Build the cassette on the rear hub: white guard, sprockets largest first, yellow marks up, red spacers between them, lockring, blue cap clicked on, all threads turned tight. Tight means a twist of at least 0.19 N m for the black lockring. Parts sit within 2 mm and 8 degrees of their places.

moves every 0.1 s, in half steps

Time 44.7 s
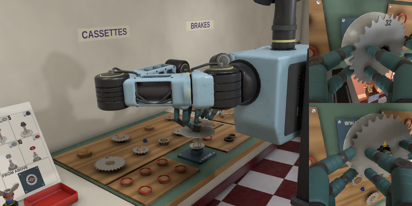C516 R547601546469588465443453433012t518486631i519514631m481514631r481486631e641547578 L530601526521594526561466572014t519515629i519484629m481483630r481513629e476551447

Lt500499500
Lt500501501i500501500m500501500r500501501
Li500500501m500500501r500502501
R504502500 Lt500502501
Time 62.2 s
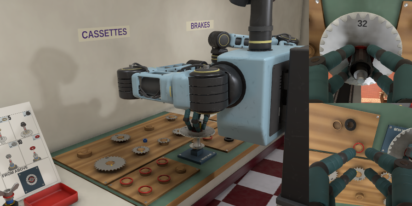C516 R563585563500600500448500414012t518486631i519514631m481514631r481486631e638542581 L538609535500600500564500576019t519518631i519483631m481482631r481518631e486553478

Lt500502500i500497500
Li500499500m500499500r500501500
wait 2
L500498496t500502500i500498500m500498500r500501500
L500496496
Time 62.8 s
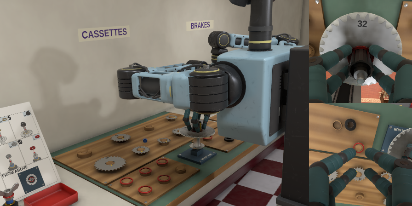C516 R563585563500600500448500414012t518486631i519514631m481514631r481486631e638542581 L538609535500600500564500576025t519520631i519480631m481480631r481520631e486552478

L500494496
hold
hold
hold
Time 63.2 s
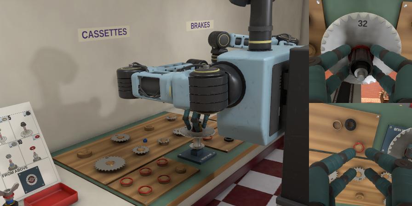C516 R563585563500600500448500414012t518486631i519514631m481514631r481486631e638542581 L537608535500600500564500576028t519522631i519478631m481478631r481521631e486552478

hold
L501476497
L500450496
L492424492
R498498494t500501500i500499500m500499500r500501500 L477416486502500499500t500495500i500505500m500505500r500496500
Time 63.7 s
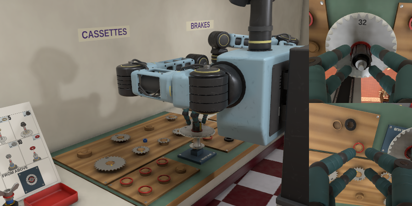C516 R563585563500600500448500414012t518486631i519514631m481514631r481486631e638542581 L537602534500600500564500576028t519522631i519478631m481478631r481521631e486549478

R479496487t500504499i500494498m500494498r500506498 L441436473505502496500
R456494478499502503500t500501500i500499500m500499500r500501500 L405466460508502494500t500495500i500505500r500496500
R424502465495504504500 L380498449511502491500t500495500i500505500m500505500r500496500
R398514454491506508500 L370514445512500488500t500496500i500505500m500505500r500496500
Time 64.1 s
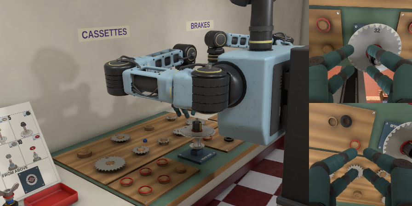C516 R557585560499600499448499415008t518488631i519512630m481512631r481488631e631540583 L525594530503600505565495576017t519516631i519483631m481483631r481517631e477547466

R385526449489506509500 L370526445512500488500t500498499i500503499m500502499r500498499
R379532447488508512500e376496510 L372532446512502488500t500493497i500511496m500510496r500489496
R379538447486508513500e377504503 L376538449513502490500t500498499i500503499m500503499r500497499
R379540447486508513500e380508495 L375542447513502490500t500494498i500508497m500509497r500492497
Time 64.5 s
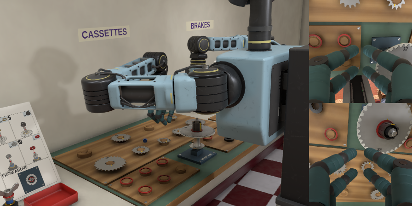C516 R537589553495600493444491417009t518487631i519513631m481513631r481487631e613539585 L503598522511599512565484574003t519510629i519491629m481490629r481510629e467552444

R379542447486508513500 L375546447513500490500t500493497i500511495m500512495r500489495
R379542447486508513500 L376548449515500489500t500493498i500510496m500510496r500490496
R379542447485508515500 L376550449515500489500t500505502i500493503m500493503r500506503e503522420
R380544449485508515500 L378552450513502490500t500506503e507520434
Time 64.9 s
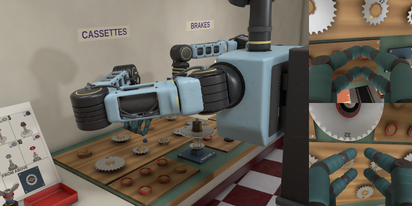C516 R517596544488598485442481421009t518487631i519513631m481513631r481487631e595541583 L482606514518596520564473572000t519508629i519494628m481494628r481507628e466557425

R380546449485510515500 L378552450513502490500r500506503e507516451
R381546451486510513500 L379554452511502491500
R383548450486508513500 L379556452512500493500
R383548450488508512500 L385556456510500493500
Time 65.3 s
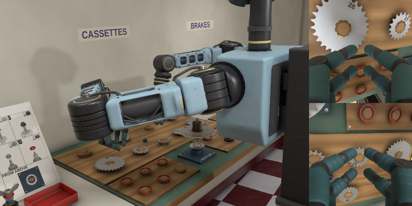C516 R496603536482596478439471426009t518487631i519513631m481513631r481487631e579547577 L461615507524593526562464570009t519513631i519488631m481487631r481513631e468559415

R385552449488506512500 L405554462
R388556448489506511500e404546419 L430550473504500498500
R395564447491506508500 L461534484
R404568450
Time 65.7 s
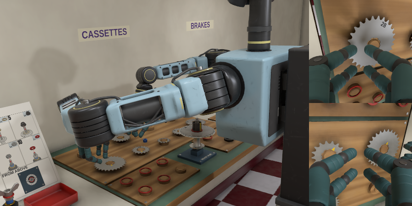C516 R476612528477593472439464430009t518487631i519513631m481513631r481487631e564553566 L447623502527592529561461568010t519513631i519487631m481487631r481513631e468562415

R425568458 L499506498
R451562467
R476544480
hold
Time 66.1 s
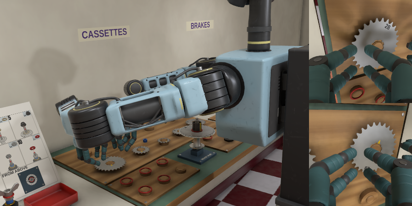C516 R465622521476593471438462431009t518487631i519513631m481513631r481487631e555560553 L446624502526592529561461569010t519513631i519487631m481487631r481513631e468562415

hold
hold
hold
hold
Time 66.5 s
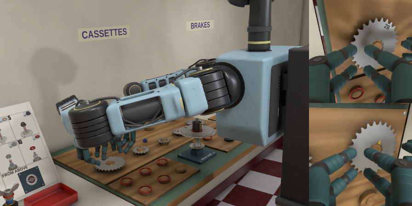C516 R465624521475592471438462431009t518487631i519513631m481513631r481487631e555560553 L447624502526592529562461569010t519513631i519487631m481487631r481513631e468562415

R506512499499500503500 L504512498
R506524499 L506524499
R507534501 L506534499
R508534499 L506534499
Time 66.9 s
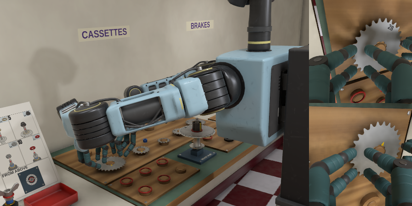C516 R464627521474592471439461431009t518487631i519513631m481513631r481487631e555562552 L447627502526592529562461568010t519513631i519487631m481487631r481513631e468563416

R506522498 L504524500
R505512496 L507512501
R504502494 L509504505
R503500492 L511502506
